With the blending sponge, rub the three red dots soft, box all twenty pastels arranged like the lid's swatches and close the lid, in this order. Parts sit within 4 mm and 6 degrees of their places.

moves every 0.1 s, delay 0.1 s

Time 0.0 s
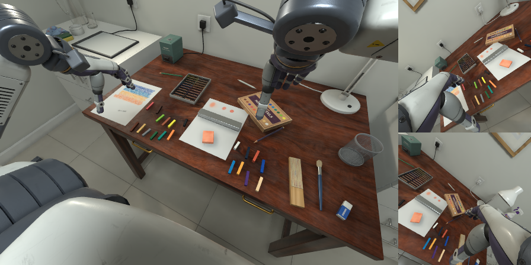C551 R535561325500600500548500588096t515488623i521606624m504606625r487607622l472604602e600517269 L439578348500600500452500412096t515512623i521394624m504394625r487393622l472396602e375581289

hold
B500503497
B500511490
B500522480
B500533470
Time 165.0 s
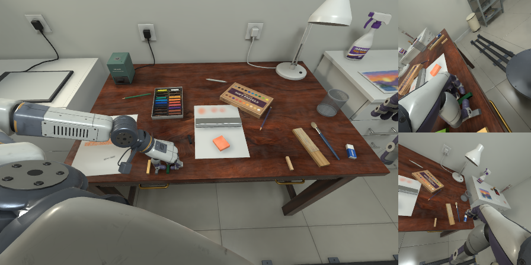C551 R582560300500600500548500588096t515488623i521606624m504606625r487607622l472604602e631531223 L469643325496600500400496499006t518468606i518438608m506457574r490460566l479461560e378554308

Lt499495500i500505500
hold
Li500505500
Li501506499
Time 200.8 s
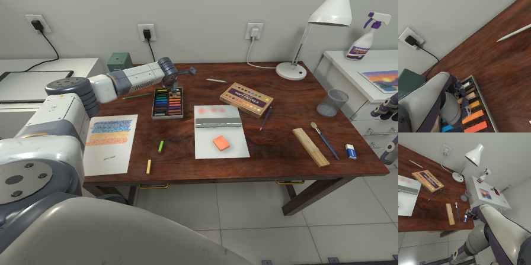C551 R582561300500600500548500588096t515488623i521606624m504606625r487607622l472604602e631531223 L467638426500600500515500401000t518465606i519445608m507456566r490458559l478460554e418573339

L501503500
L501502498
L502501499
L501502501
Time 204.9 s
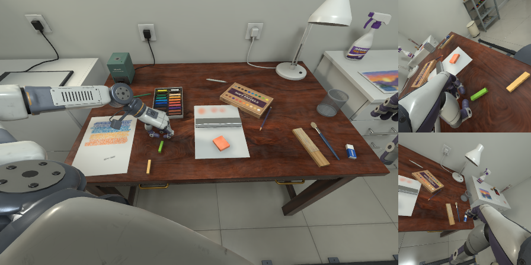C551 R582561300500600500548500588096t515488623i521606624m504606625r487607622l472604602e631531223 L460637356503600500400503509006t517468606i518438608m506456574r490460566l478461560e380556311

L499508487
L498511482
L498512482
L499511487
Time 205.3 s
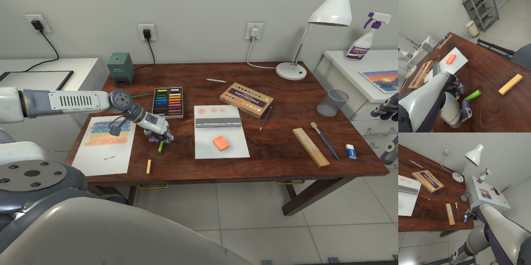C551 R582561300500600500548500588096t515488623i521606624m504606625r487607622l472604602e631531223 L460641350503600500400503509006t517468606i518438608m506456574r490460566l478461560e379555310

L500508493
L500504498
hold
hold
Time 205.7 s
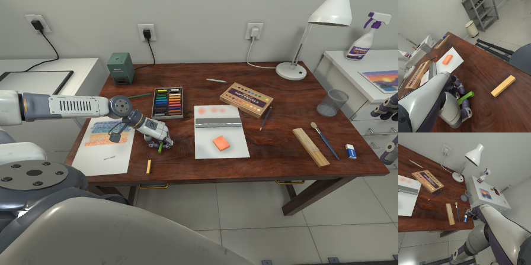C551 R582561300500600500548500588096t515488623i521606624m504606625r487607622l472604602e631531223 L460643348503600500400503509006t517468606i518438608m506456574r490460566l478461560e379555310

hold
Lt500495500i500506499
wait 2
Li500505500
Lt500503499i500501499
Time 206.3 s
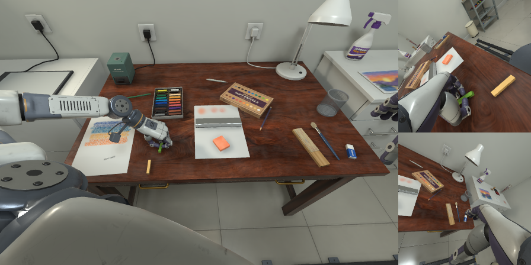C551 R582561300500600500548500588096t515488623i521606624m504606625r487607622l472604602e631531223 L460643348503600500400503509000t517463607i518443608m506456574r490460566l478461560e379555310

Lt501501498i501503498m500500498r500500498l501499498
L500495500t501500498m500500497r500500497
L500486500t500498499i500503499m500500497r500500497l501500497
L499475511500494500500m500500497r500500497l500500497
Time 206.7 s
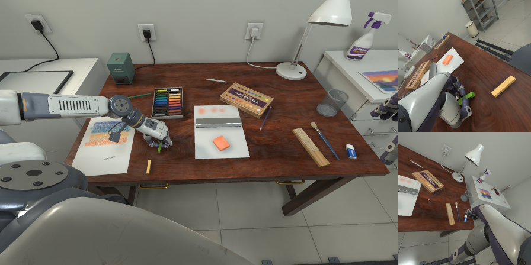C551 R582561300500600500548500588096t515488623i521606624m504606625r487607622l472604602e631531223 L460640348503600500400503509000t518465605i519444607m506456571r490460563l479461558e378554309

L496467529499482500500m500500497r500500497
L494470549499469501500t500497499m500500497l500499498
L492483565499460501500m500500497r500499498l500499498
L492495572499455500500
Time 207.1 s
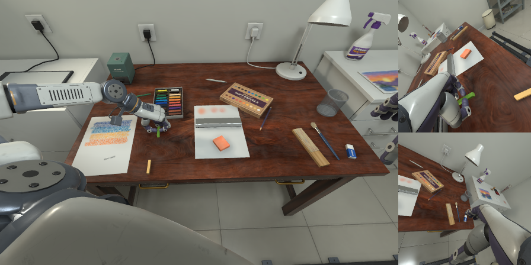C551 R582561300500600500548500588096t515488623i521606624m504606625r487607622l472604602e631531223 L458630361502600500402502480000t517465606i519445607m506456568r490460561l479460555e377552308

L491500576500453500500
L492500575500453501500e518514525
L491500576500452501500
L492499575500453501500
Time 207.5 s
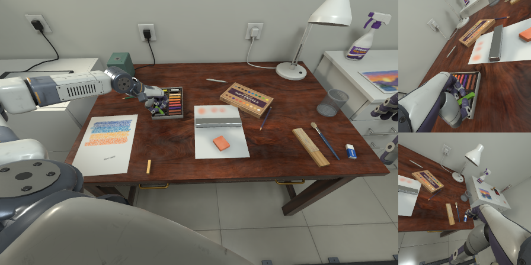C551 R582560300500600500548500588096t515488623i521606624m504606625r487607622l472604602e631531223 L454629391502600500434501425000t517465606i519445607m506456566r490459560l478460554e383557315

L491501573500454502500
L492503569500457502500
L493508559501462502500
L496513544501472502500
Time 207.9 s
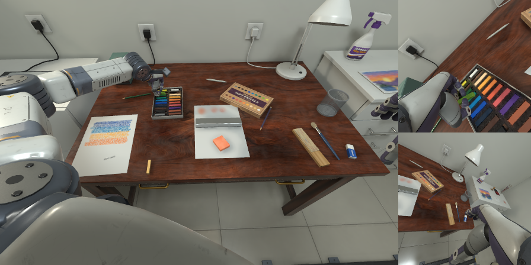C551 R582560300500600500548500588096t515488623i521606624m504606625r487607622l472604602e631530223 L451630419501600499489499401000t517465606i519445607m506456566r490459560l478460554e397564328

L498518526501483501500
L498518512500491501500
L499513504
L500506501
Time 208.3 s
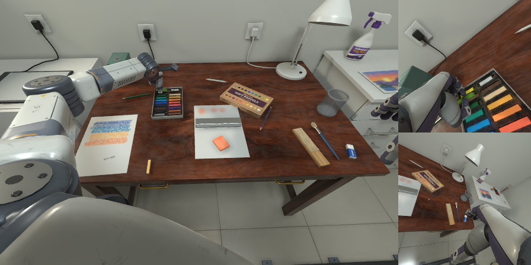C551 R582560300500600500548500588096t515488623i521606624m504606625r487607622l472604602e631531223 L450636429500600500512499401000t517465606i519445607m506456566r490459560l478460554e409570335

hold
hold
hold
L500504501499498500500
L500507501498497500500
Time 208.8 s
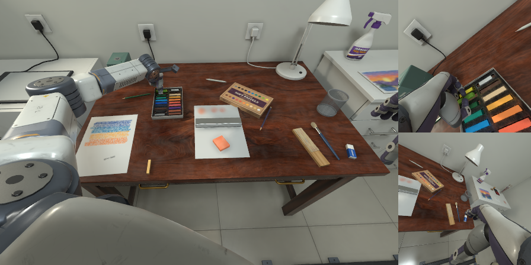C551 R582560300500600500548500588096t515488623i521606624m504606625r487607622l472604602e631531223 L450637429500600500512500401000t517465606i519445607m506456566r490459560l478460554e410571336

L501507501498497500500
L500505501
L501503500
L500502498
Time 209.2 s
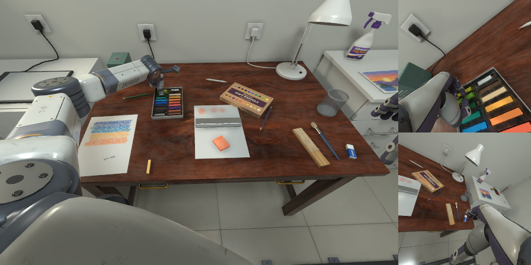C551 R582560300500600500548500588096t515488623i521606624m504606625r487607622l472604602e631531223 L450639430500600498515498401000t517465606i519445607m506456566r490459560l478460554e412572336

L501502499
L500502502
L499501502
L497500500
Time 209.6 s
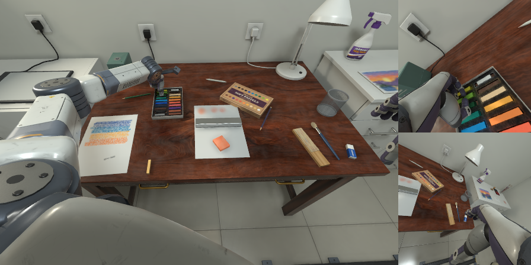C551 R582560300500600500548500588096t515488623i521606624m504606625r487607622l472604602e631531223 L450640430500600498515498401000t517465606i519445607m506456566r490459560l478460554e412572337

L498500499
L500500499
L502500500
hold
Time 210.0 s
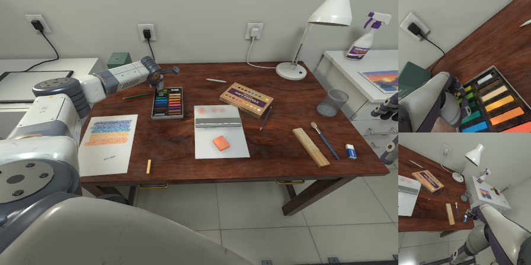C551 R582560300500600500548500588096t515488623i521606624m504606625r487607622l472604602e631531223 L450640429500600498515498401000t517465606i519445607m506456566r490459560l478460554e412572336

hold
hold
L499499500
L500498500t500499500i500501500
L500498500t500501500i500499500
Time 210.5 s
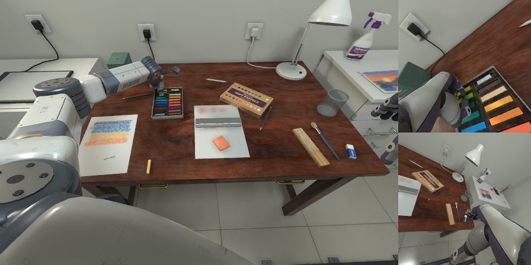C551 R582560300500600500548500588096t515488623i521606624m504606625r487607622l472604602e631531223 L450640429500600498515498401000t517465606i519445607m506456566r490459560l478460554e412572336

L500497500t500504500i500497500
L499490499500501500500i499496500
L500482494500503500500t500502500i499495500m500500502r500500502l500500502
L501477475500512500500m500502504r500502503l501502503
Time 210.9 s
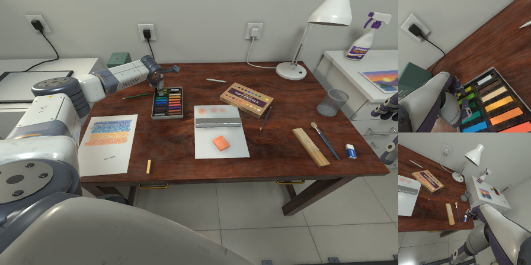C551 R582560300500600500548500588096t515488623i521606624m504606625r487607622l472604602e631531223 L450638429500600498515498401004t517468606i519442607m506456566r490459560l478460554e411571336

L501477454501522499500m500502504r500502503
L500486437501531499500m500501504r500501503l501501503
L500495429500535499500l500500502
L501501427500536499500r500500502
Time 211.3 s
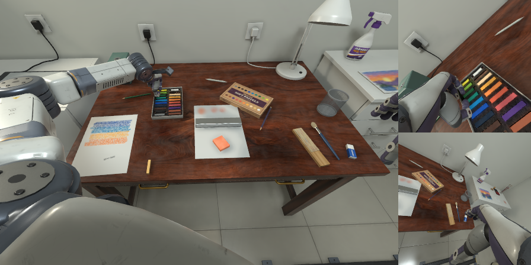C551 R582560300500600500548500588096t515488623i521606624m504606625r487607622l472604602e631531223 L450630414500600499488499401005t517468606i518439608m506458571r490461563l479462557e395565327

L502501428500536498500m500499502r500500502l500500501
L502501427500536498500l500500501
L501501427500536498500r500499501
L501502427500536499500m500499501
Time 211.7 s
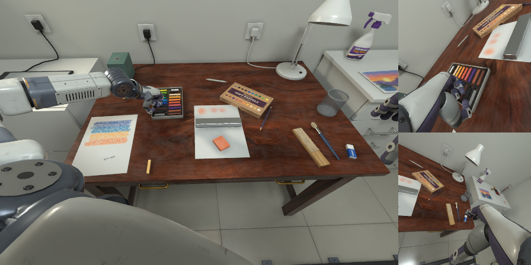C551 R582560300500600500548500588096t515488623i521606624m504606625r487607622l472604602e631531223 L451630382500600500438501422005t517468606i518438608m506457573r490461566l479461559e378552308

L501502427500537499500m500499501
L501502428500536498500e486482471
L501502432500534498500
L502504440500530498500
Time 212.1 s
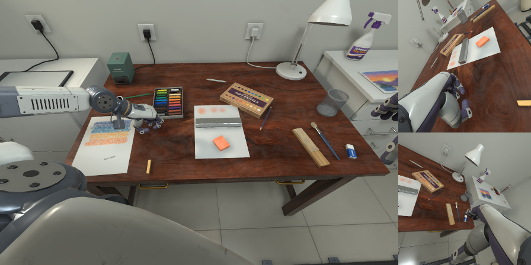C551 R582560300500600500548500588096t515488623i521606624m504606625r487607622l472604602e631531223 L451630356501600501410501456006t517468606i518438608m506457574r490460566l479461559e373545299

L501507448500526499500
L500512464500519499500
L500515479500511500500
L500513491499505500500
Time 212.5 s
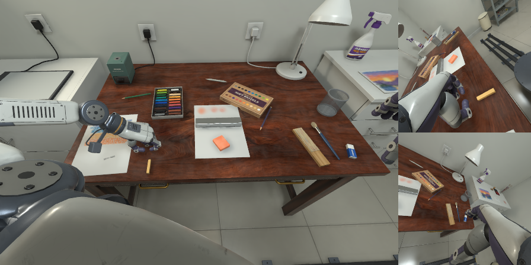C551 R582560300500600500548500588096t515488623i521606624m504606625r487607622l472604602e631530223 L451633336503600501401503490006t517468606i518438608m506457574r490460566l479461559e371542293

L500507497
L500503500
hold
hold
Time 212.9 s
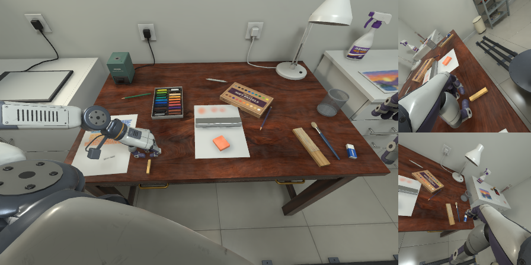C551 R582560300500600500548500588096t515488623i521606624m504606625r487607622l472604602e631530223 L451636333503600500400503495006t517468606i518438608m506457574r490460566l479461559e371543294

hold
L501503493
L501507487
L501511482
L501512484
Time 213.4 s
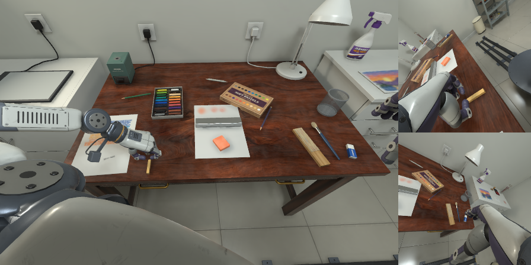C551 R582560300500600500548500588096t515488623i521606624m504606625r487607622l472604602e631530223 L451638330503600500400503495006t517468606i518438608m506457574r490460566l479461559e371543294

L501511488
L501508494
L500505497
hold
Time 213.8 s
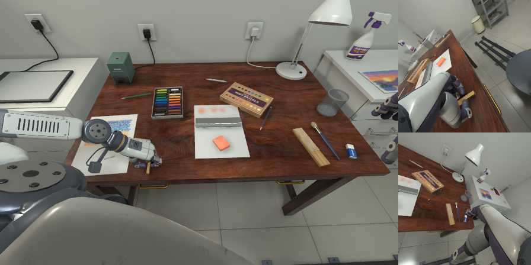C551 R582560300500600500548500588096t515488623i521606624m504606625r487607622l472604602e631530223 L452642326503600500400503495006t517468606i518438608m506457574r490460566l479461559e372543295

hold
hold
Lt500496500i500505500
hold
hold
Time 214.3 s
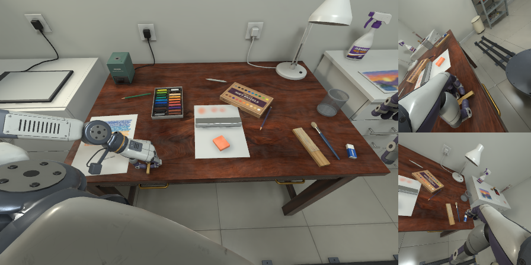C551 R582560300500600500548500588096t515488623i521606624m504606625r487607622l472604602e631530223 L452642325503600500400503495003t517466606i518440608m506457574r490460566l479461559e372543295

Lt500498500i500505500
Li500505500
Lt500503500i500501500
Lt501500499i501502498m500500499r500500499l500499499
Lt501499499m500500497r500500497l501499498
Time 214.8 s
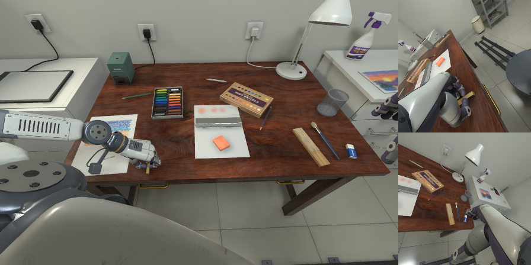C551 R582560300500600500548500588096t515488623i521606624m504606625r487607622l472604602e631530223 L452642325503600500400503495000t517465606i518444609m506457574r490460566l479461559e372543295

L500494500t501497499i501503498l501500497
L500484500t500497499i500503499m500500497r500500497l501500497
L502473512500494500500m500500497r500500497
L505467532500485500500m500500497l500499498
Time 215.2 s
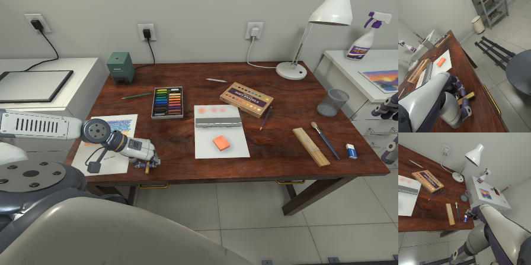C551 R582560300500600500548500588096t515488623i521606624m504606625r487607622l472604602e631530223 L452638326503600500400503494000t518465606i519445608m506456570r490460562l479461556e371541293

L508472555500475500500m500500497r500499498
L510485571499469501500l500499498
L511496579499465500500r499499498
L512500582499464500500
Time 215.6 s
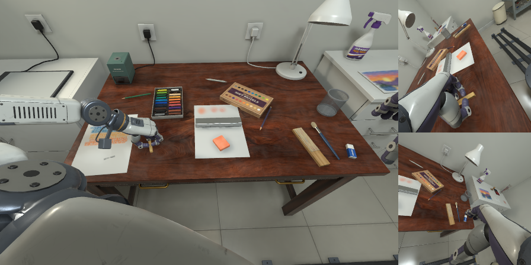C551 R582560300500600500548500588096t515488623i521606624m504606625r487607622l472604602e631530223 L455629349502600500408502460000t518465606i519445608m506456567r491459560l479460554e374545300

L511500581500464500500
L512500583500463501500e526533542
L512500582500463501500e533530544
L512500582500463501500
